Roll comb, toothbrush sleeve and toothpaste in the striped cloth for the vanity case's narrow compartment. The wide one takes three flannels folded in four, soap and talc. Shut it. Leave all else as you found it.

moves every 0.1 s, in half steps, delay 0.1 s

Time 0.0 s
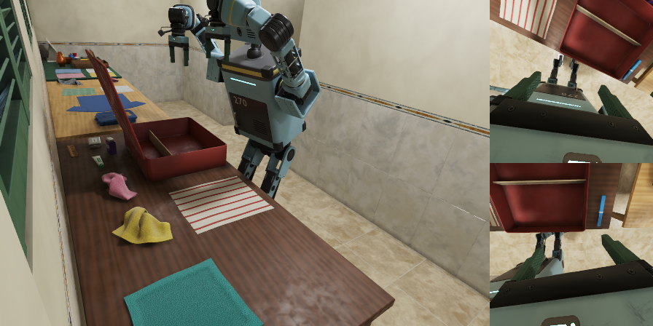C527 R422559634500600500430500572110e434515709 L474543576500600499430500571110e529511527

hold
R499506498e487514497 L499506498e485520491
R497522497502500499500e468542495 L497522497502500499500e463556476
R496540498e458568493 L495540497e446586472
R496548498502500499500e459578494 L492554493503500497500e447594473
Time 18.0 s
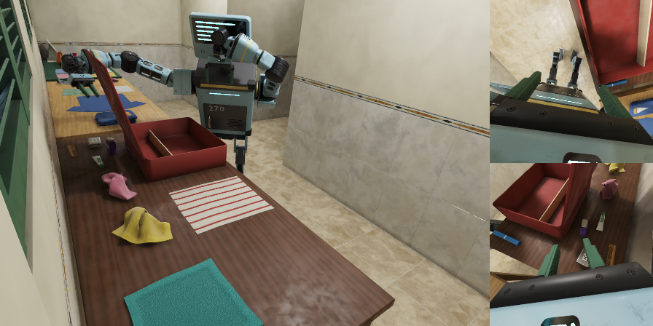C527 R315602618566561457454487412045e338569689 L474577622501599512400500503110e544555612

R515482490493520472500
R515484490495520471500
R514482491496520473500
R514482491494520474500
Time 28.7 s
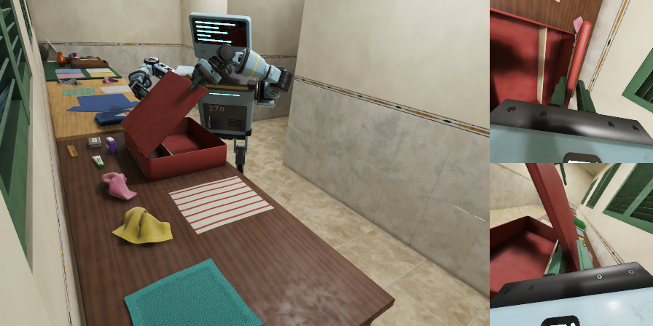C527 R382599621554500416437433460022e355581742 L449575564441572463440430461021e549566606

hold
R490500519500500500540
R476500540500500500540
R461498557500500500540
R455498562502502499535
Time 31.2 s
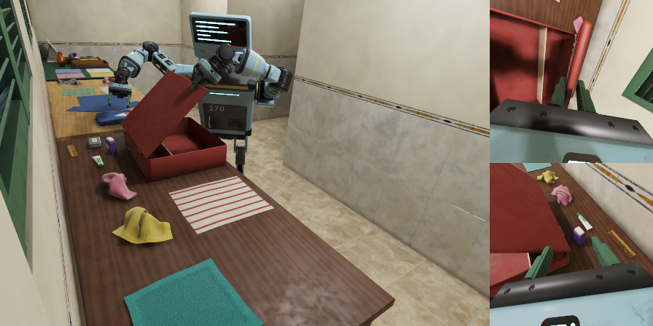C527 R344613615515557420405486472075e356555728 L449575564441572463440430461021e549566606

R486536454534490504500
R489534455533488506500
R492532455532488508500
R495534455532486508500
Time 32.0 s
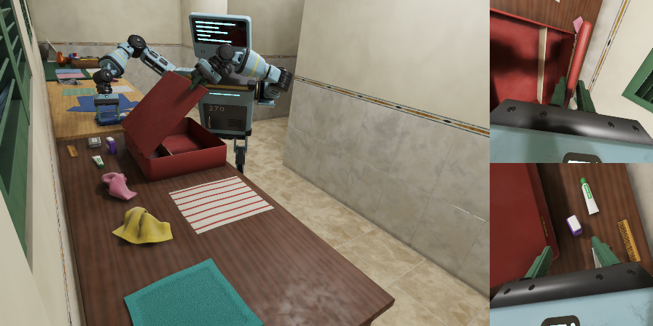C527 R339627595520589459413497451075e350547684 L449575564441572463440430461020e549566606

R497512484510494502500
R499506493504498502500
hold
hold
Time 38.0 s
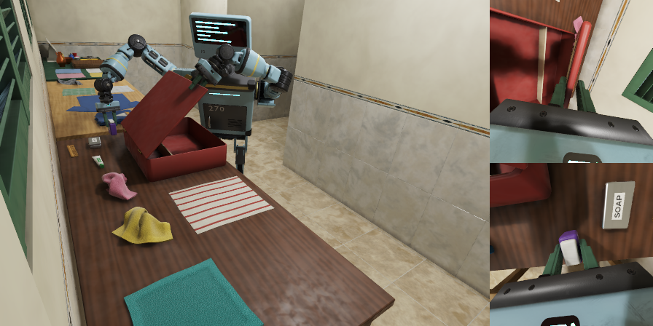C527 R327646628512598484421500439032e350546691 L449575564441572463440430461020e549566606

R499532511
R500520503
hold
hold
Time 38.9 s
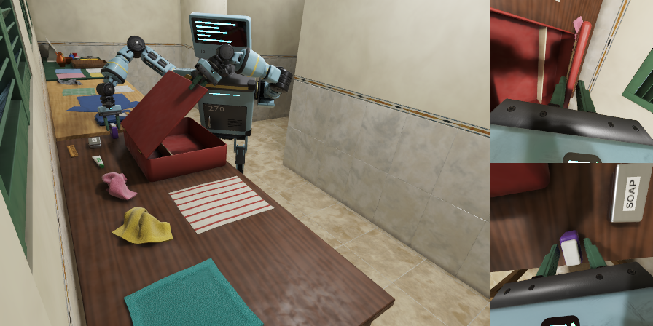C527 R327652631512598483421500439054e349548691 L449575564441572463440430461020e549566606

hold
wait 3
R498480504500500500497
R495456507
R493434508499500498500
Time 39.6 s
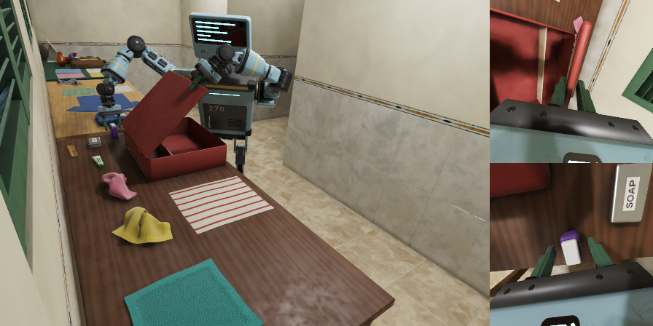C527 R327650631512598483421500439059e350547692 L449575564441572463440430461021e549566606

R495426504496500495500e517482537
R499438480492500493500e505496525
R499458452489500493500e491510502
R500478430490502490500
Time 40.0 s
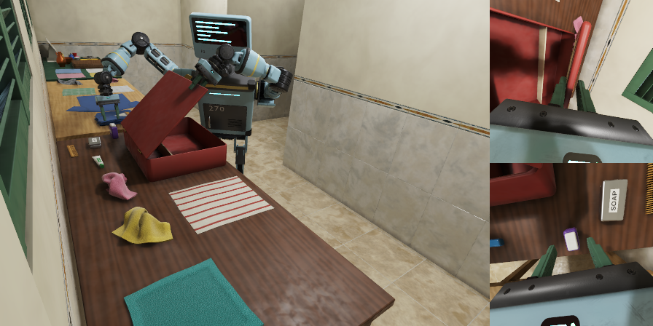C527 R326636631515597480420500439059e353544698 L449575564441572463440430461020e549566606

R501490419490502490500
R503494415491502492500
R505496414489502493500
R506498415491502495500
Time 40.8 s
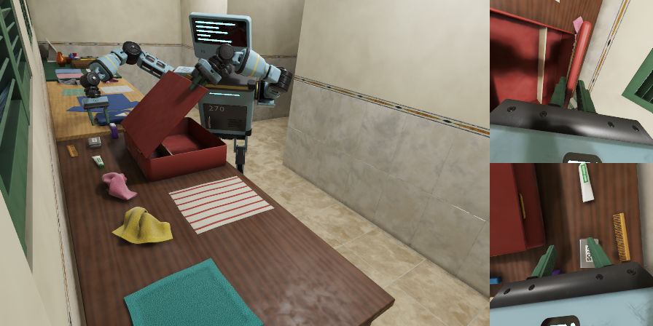C527 R328632596525591467420500440059e344556679 L449575564441572463440430461021e549566606

R514522419491500495500
R517528422492500496500
R516530425493500495500
R516530431493500495500
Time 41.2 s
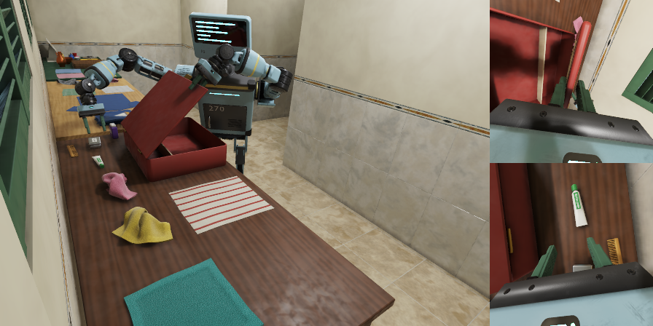C527 R330636578529588461420500441059e343564666 L449575564441572463440430461021e549566606

R513530440495500497500
R512526454496500498500
R511520466496500498500
R506510482
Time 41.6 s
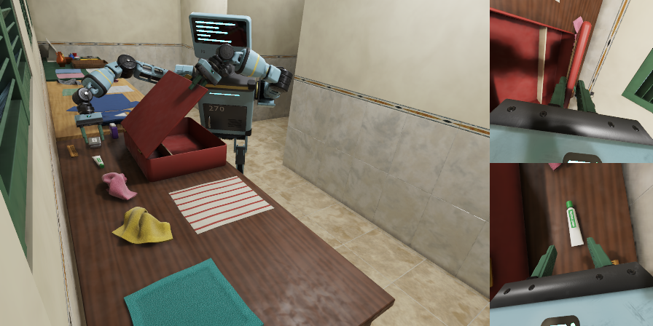C527 R333642565531586459420501440059e345570654 L449575564441572463440430461021e549566607

hold
hold
R500500500
R500502497
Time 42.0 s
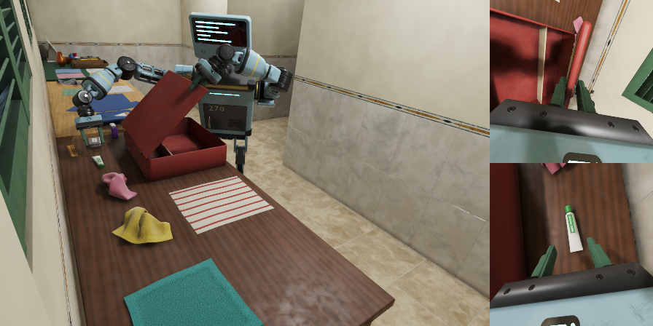C527 R334644562532585458420500440059e346571652 L449575564441572463440430461020e549566606

R505508491
R512518483500502500500
R517528473
R519536469498502501500
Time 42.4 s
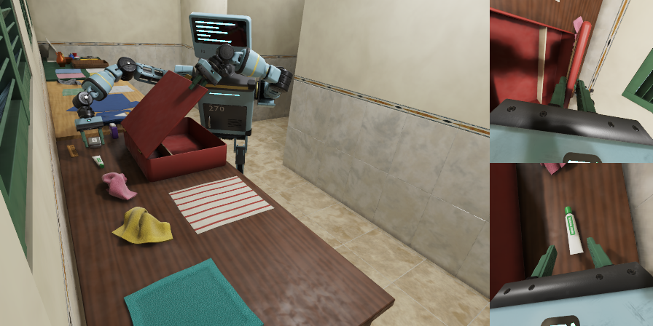C527 R335646560531585457419500441059e347572650 L449575564441572463440430461020e549566606

R520542471
R519542472
R517540476
R513536481
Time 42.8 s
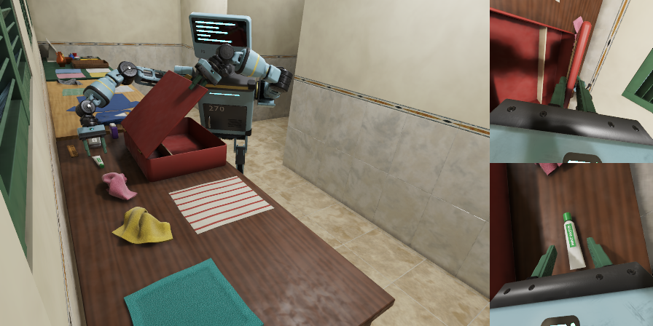C527 R340654554531585457419500441059e350577643 L449575564441572463440430461020e549566606

R510530487
R508524491
hold
R502504499
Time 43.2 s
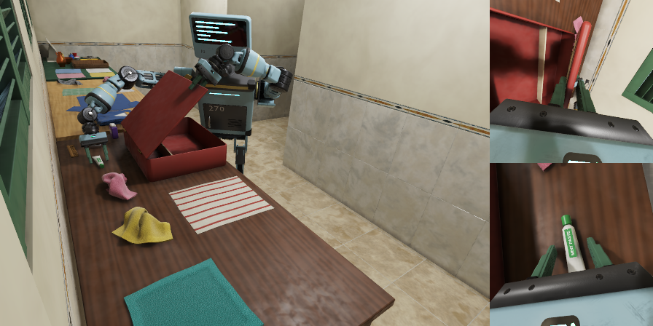C527 R342661550531585457419500441059e351581639 L449575564441572463440430461021e549566606

hold
hold
R500500500500500500497
hold
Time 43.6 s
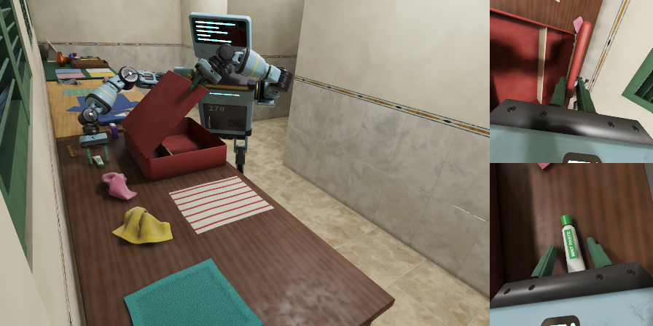C527 R342661550531585457419499441059e351582638 L449575564441572463440430461020e549566606

R500500500500500500497
hold
R499500498500500500497
hold
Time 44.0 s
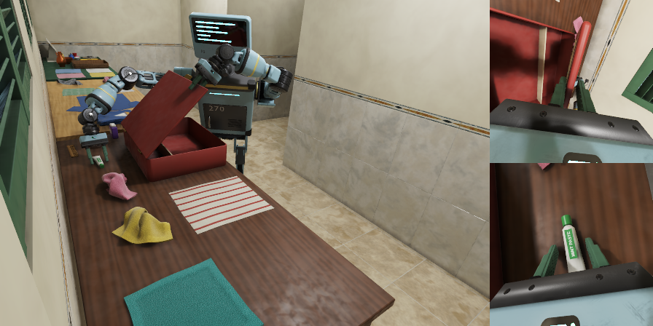C527 R342661550531585457419499441050e351582638 L449575564441572463440430461020e549566606

R500500500500500500497
hold
R498500501500500500497
hold
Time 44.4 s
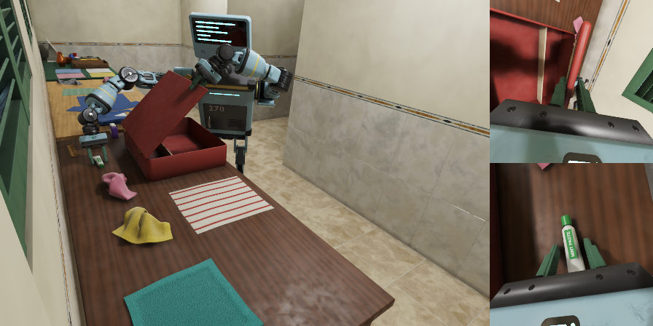C527 R342661550531585457419499441044e352582638 L449575564441572463440430461020e549566606

R500500500500500500497
hold
R500500500500500500497
hold
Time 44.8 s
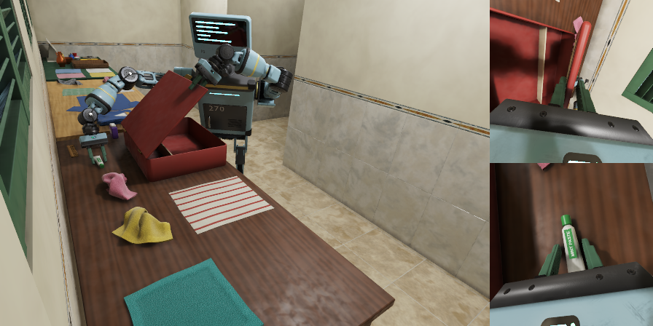C527 R342661550531585457419499441038e351582638 L449575564441572463440430461020e549566606

R500500500500500500497
hold
R500500500500500500497
hold
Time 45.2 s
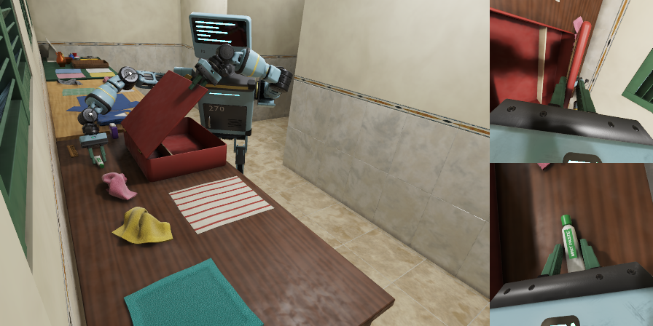C527 R342661550531585457419499441032e351582638 L449575564441572463440430461020e549566606

R500500500500500500497
hold
R500500500500500500497
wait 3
R497480505
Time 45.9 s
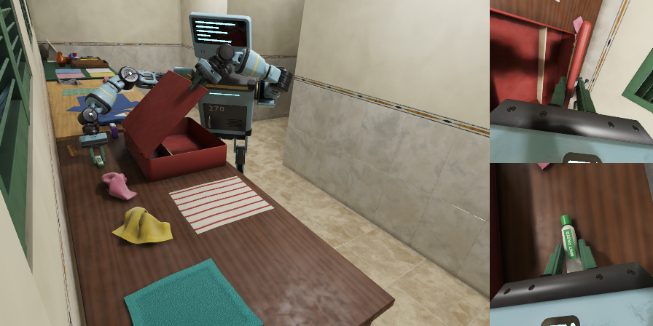C527 R342661550531585457419499441029e351582638 L449575564441572463440430461020e549566606

R493456511
R490436519
R484428528502500499500e485460538
R477430539502498499500e479466548
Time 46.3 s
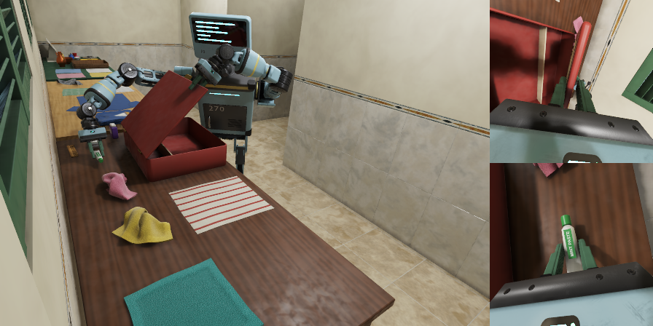C527 R341653552531585457419499442029e350576642 L449575564441572463440430461020e549566606

R473440550
R474450560500498500500 L500500500
R475456567500496500500
R477464573
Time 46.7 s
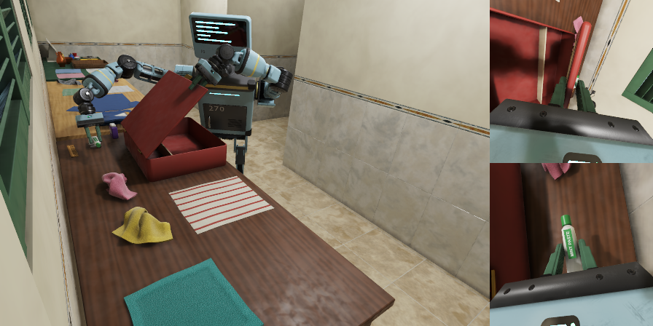C527 R335639563531585457419500441029e346569655 L449575564441572463440430461021e549566606

R476470576501496502500
R481474578
R483478581502496499500
R484484582502494499500
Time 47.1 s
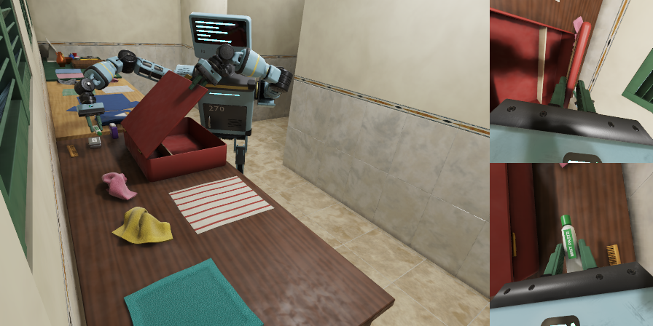C527 R331633580532585458421499439029e341565672 L449575564441572463440430461021e549566606

R486488584500494500500
R488492584500494500500
R490496586501492502500
R491498587503492500500
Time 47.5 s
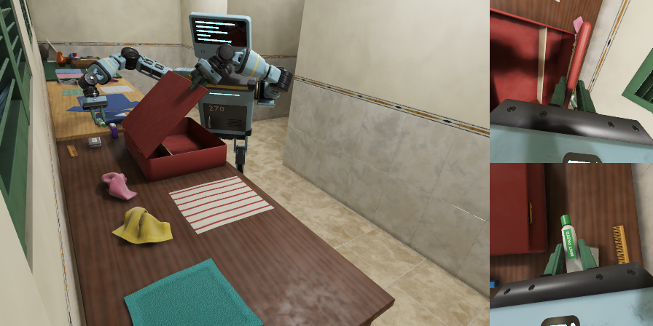C527 R328630598534585459423500436029e340563688 L449575564441572463440430461020e549566606

R494500588502492499500
R498500587500490500500
R507500585501488502500
R521500580503488500500
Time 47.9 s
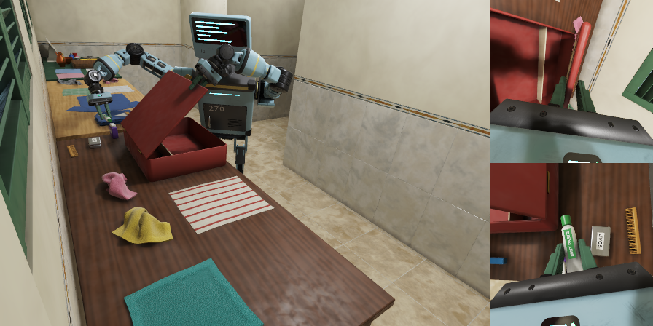C527 R328630617537585461428500431029e344558701 L449575564441572463440430461021e549566606

R535502575502488499500
R552508564500486500500
R566516552500486500500
R569524547502486499500e522488536
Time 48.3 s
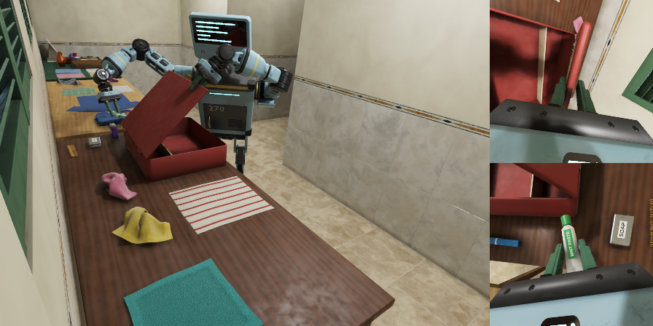C527 R335631633540585465434500425029e350553712 L449575564441572463440430461021e549566606

R567530544502488499500e518494532
R562538542500488500500e513496526
R558546540500490500500e508500517
R547558529500492500500e495508504
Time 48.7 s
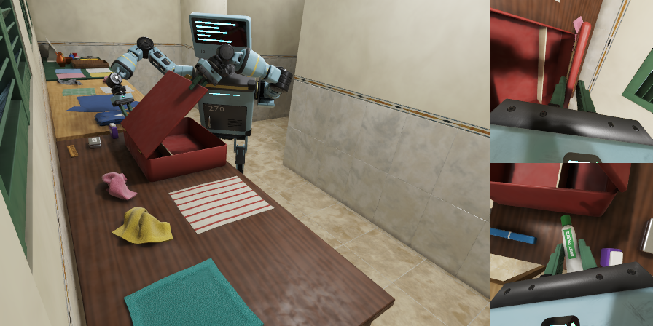C527 R350638643543585469442500419029e354551719 L449575564441572463440430461021e549566606

R538570518500494500500e484518490
R528570509e476524480
R521566501e473526476
R513554497e475524476
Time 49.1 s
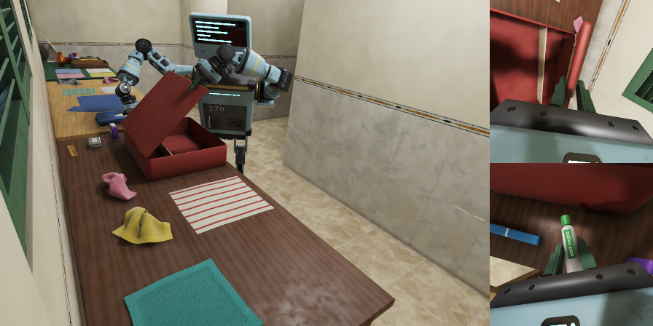C527 R359652647544585471445500416029e351554718 L449575564441572463440430461021e549566606

R507540497
R503522497
R500506500
hold
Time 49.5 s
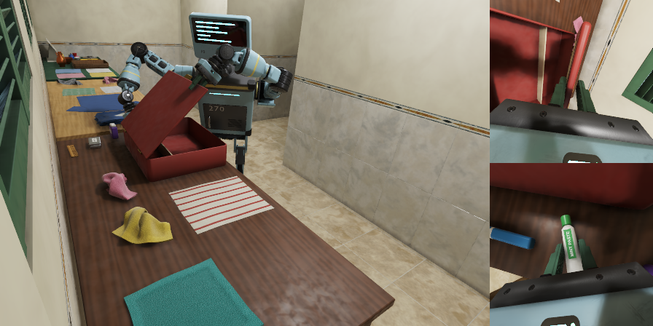C527 R361661646544585471445500416029e347559714 L449575564441572463440430461021e549566606

hold
R500500500500498500523
hold
hold
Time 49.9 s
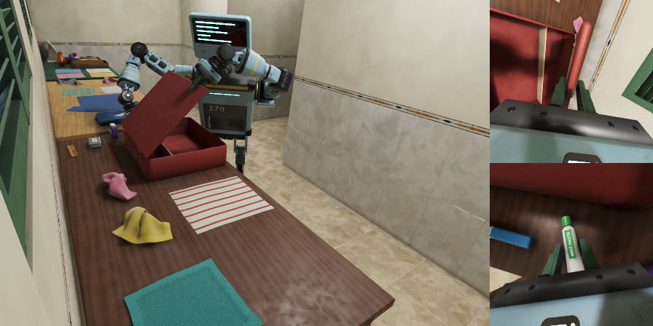C527 R361661646544585471446500416040e347559714 L449575564441572463440430461021e549566606

hold
hold
hold
R494476502
R489452506500502497500
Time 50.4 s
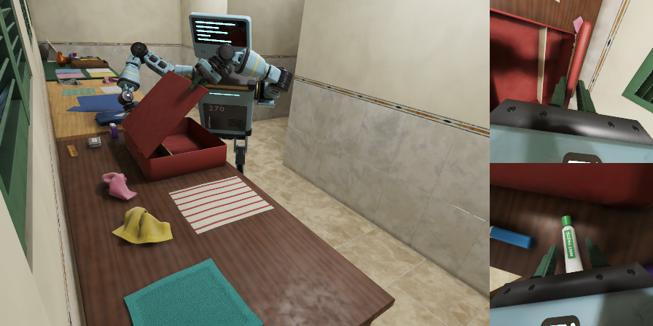C527 R361660646545585472446500416052e347559714 L449575564441572463440430461021e549566606

R488430507499504496500
R489420506495506494500e536476548
R494418499489514493500e541482557
R499426493485522494500e542488558
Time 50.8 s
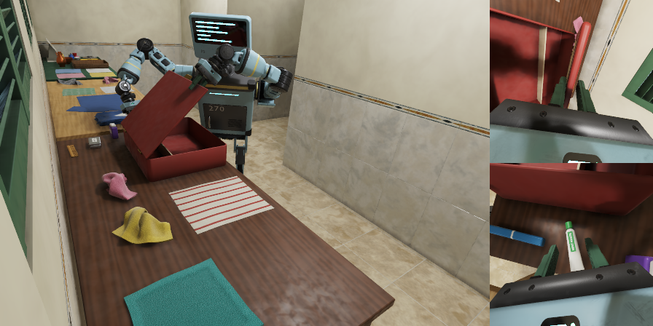C527 R359645648546583467442499418052e353553721 L449575564441572463440430461021e549566606

R502442490482526494500
R501456489481528492500
R501464489481530492500
R501470489482530494500e530526556
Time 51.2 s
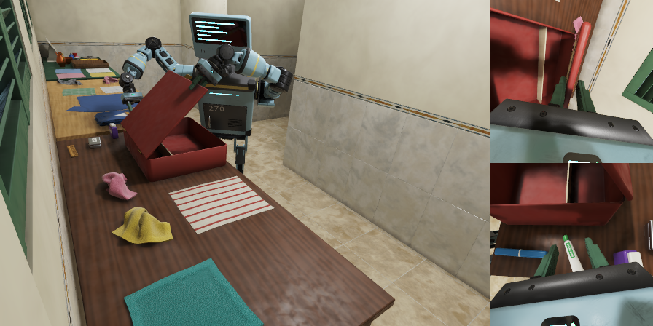C527 R359633645541575448427492432052e362552733 L449575564441572463440430461020e549566606

R502476490485522494500e517558566
R501482494487516497500e506588567
R499486496490512498500e502612566
R500488497490512498500e500634554
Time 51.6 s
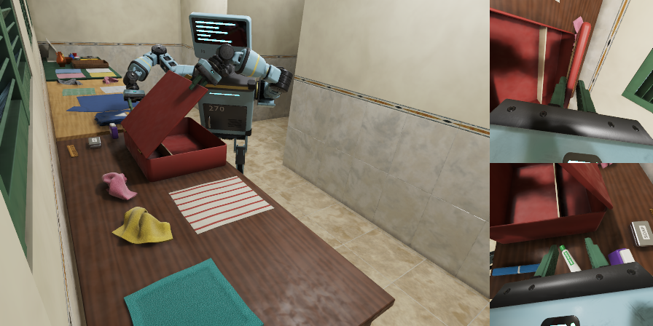C527 R359628644533567434417488446052e367563746 L449575564441572463440430461021e549566606

R502488496492512496500e500648541
R506488498492508496500e499656521
R503492497493506498500e498656501
R495492497494510499500e499656480
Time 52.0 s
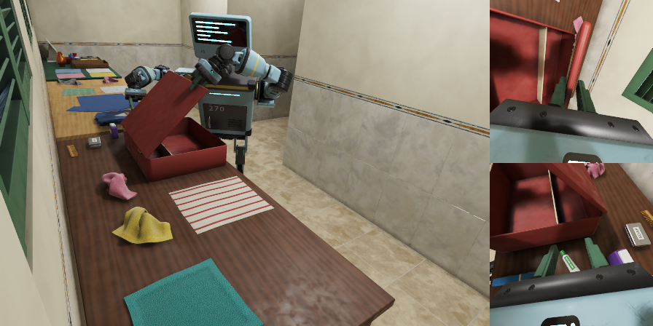C527 R360626643531562428413487452052e367594756 L449575564441572463440430461021e549566606

R493494495497510500500e497620471
Re498570478
R499498498e496540483
R499498498500500500500e496534483
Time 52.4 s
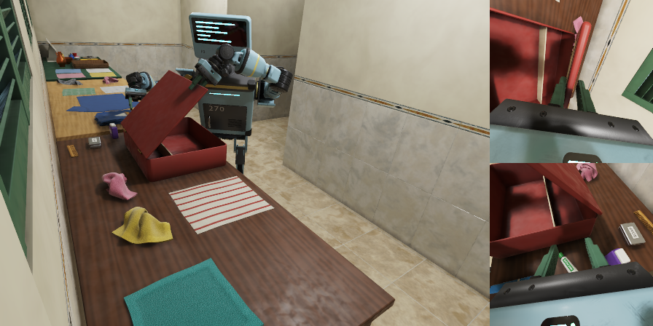C527 R359625642527561425411487457052e367620752 L449575564441572463440430461021e549566606

Re498526488
hold
hold
R508492481496500501500
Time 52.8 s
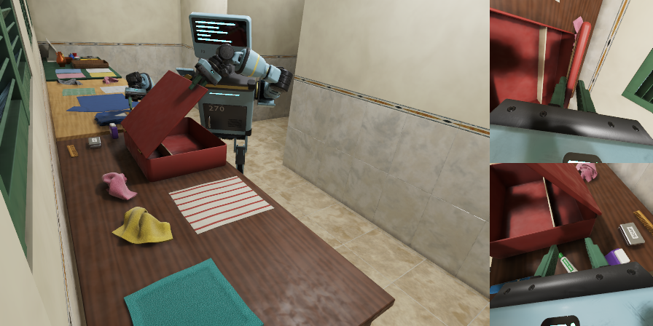C527 R359625642527561425411487457052e366625749 L449575564441572463440430461020e549566606

R515484462491496502500
R521474452485492504500
R525466454478490505500
R523464468472488507500e494504492
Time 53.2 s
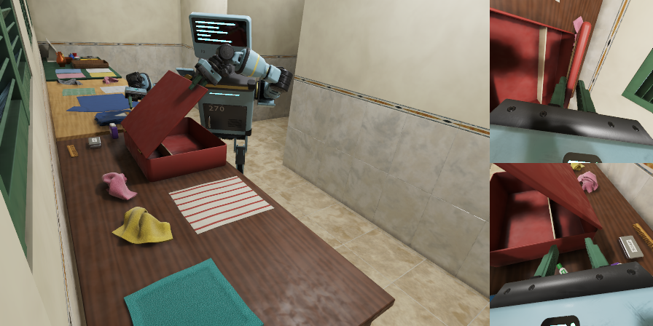C527 R363620634528555421413481455052e362624746 L449575564441572463440430461021e549566606

R520468484471486508500e507512502
R515472493471486508500e514518504
R512474496469486507500e515518503
R512474498469486507500e515514506
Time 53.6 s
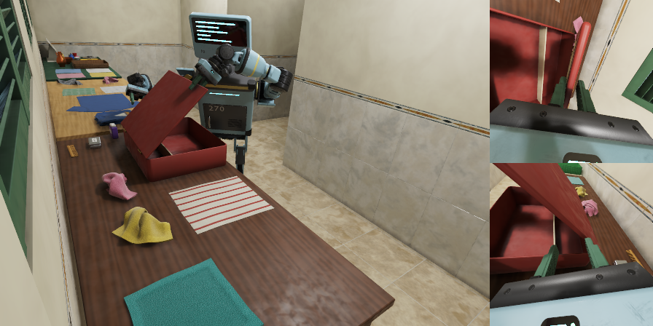C527 R367614630534539414419465452052e362627745 L449575564441572463440430461021e549566606

R512476498471486508500e513516503
R512478498472486507500e510518500
R513478500472486507500e510520500
R513480500471486508500e509520495
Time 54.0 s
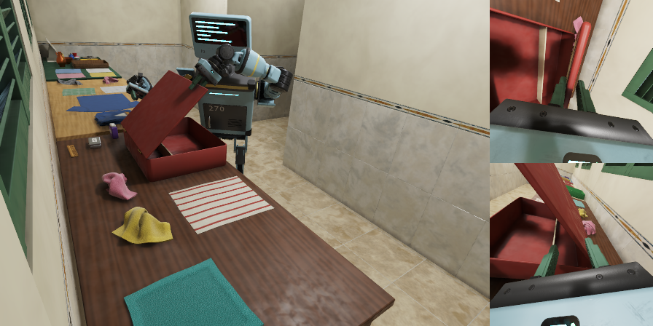C527 R369609630541522412427450453052e365630745 L449575564441572463440430461020e549566606

R513482500471486508500e508520494
R511484501474486506500e504508502
R508486504477488506500e501498504
R507490505481490505500e501498502
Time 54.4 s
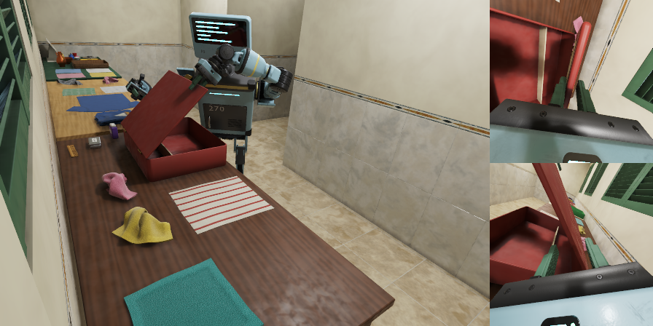C527 R372605630549506413435437458052e366633745 L449575564441572463440430461020e549566606

R505494503487492503500e501500502
R503496500491496502500
hold
R500500500
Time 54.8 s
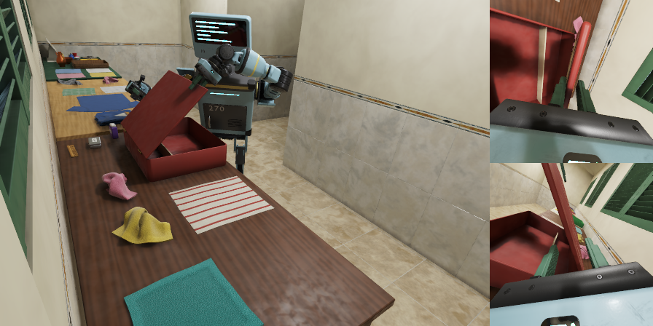C527 R373603631553499415438432462052e366633745 L449575564441572463440430461020e549566606

hold
R502502499
R507502492502500499500e493486503
R513502484e484474500
R518500475e476468496
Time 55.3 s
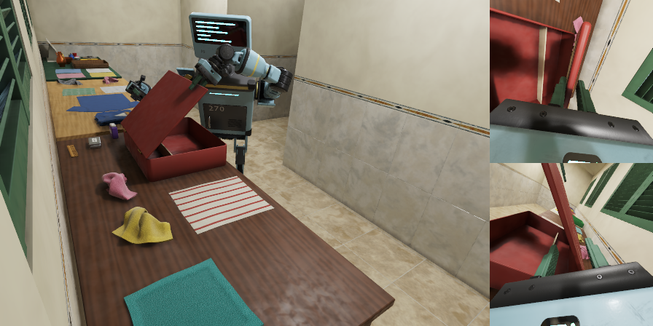C527 R374603630553500415438432461052e366632745 L449575564441572463440430461020e549566606

R520500468502498499500e468462490
R522500467e467460488
R520500468
R515500475
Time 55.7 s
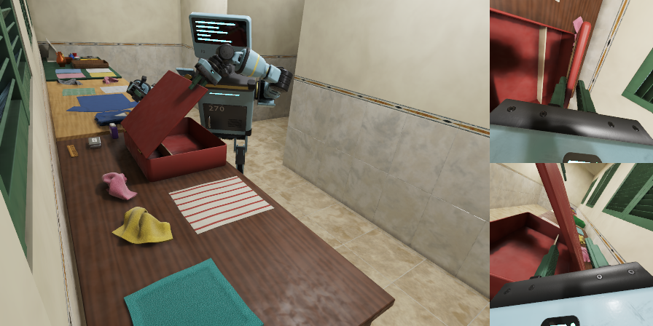C527 R378603623554500416438433460052e360624743 L449575564441572463440430461020e549566607

R512500483
hold
hold
hold
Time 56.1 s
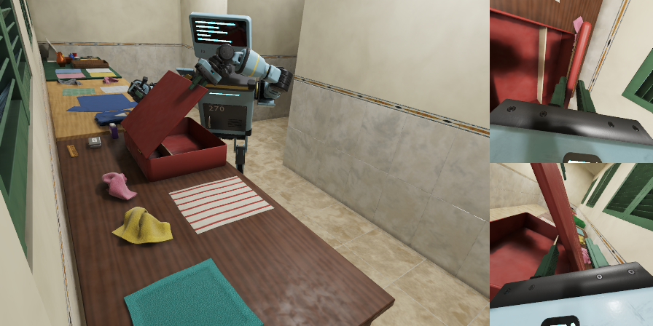C527 R380603620554500416438433460052e356622741 L449575564441572463440430461020e549566606

Re497486503
Re493460511
Re490442510
R500500497e489442506
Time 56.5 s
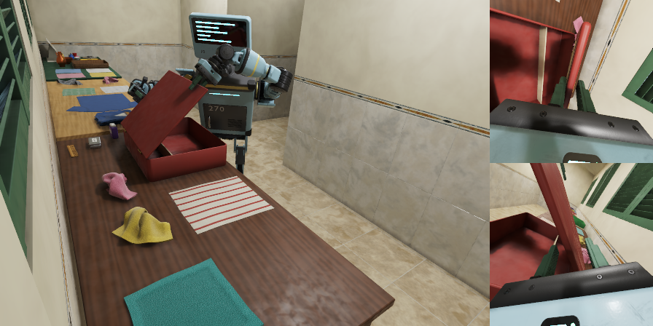C527 R380603620554500416438433460052e356618742 L449575564441572463440430461021e549566606

Re491446505
Re493448503
Re496448501
R500502500e496450501
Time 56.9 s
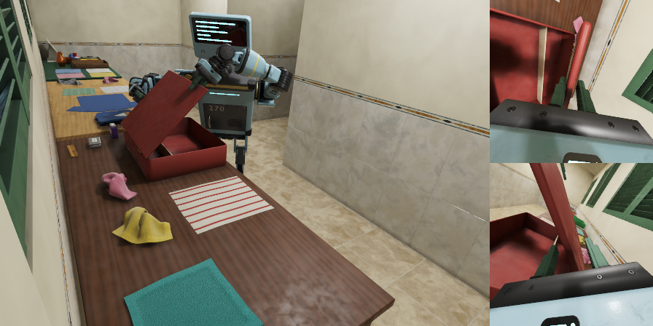C527 R380603619554500416438433460052e354606743 L449575564441572463440430461021e549566606

Re496448498
Re497450500
Re498452494
Re498450491
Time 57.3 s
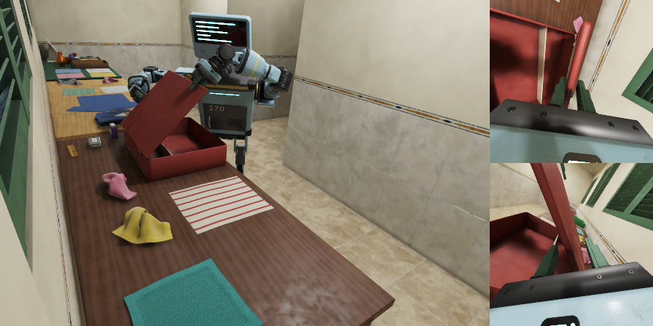C527 R380603619553500415438433460052e353594742 L449575564441572463440430461020e549566606

R500500500502500499500e499448493
Re500446487
R501500502e501446482
Re502444483
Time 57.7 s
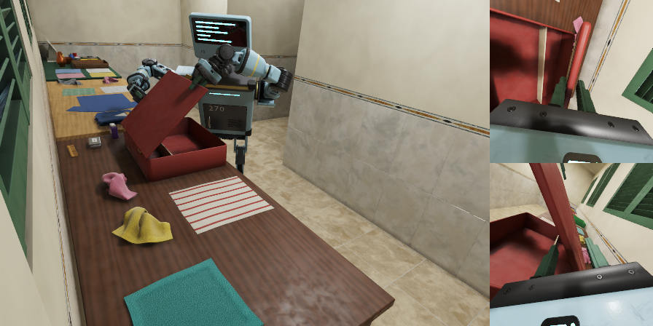C527 R380603620553500415437433460052e353583740 L449575564441572463440430461020e549566606

Re502444477
R500502500e502460483
Re501482492
hold
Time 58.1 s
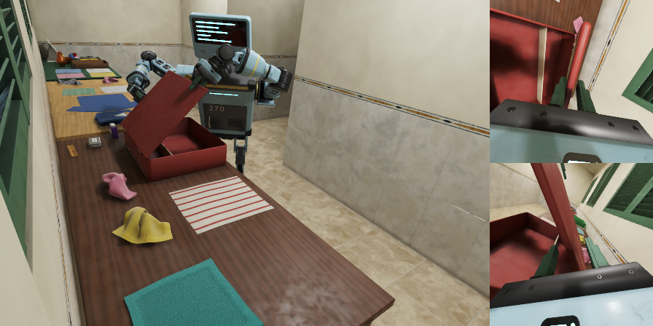C527 R380603620553500415437433460052e353572736 L449575564441572463440430461020e549566606

hold
R499498498500500500497
hold
R497496497502498499497
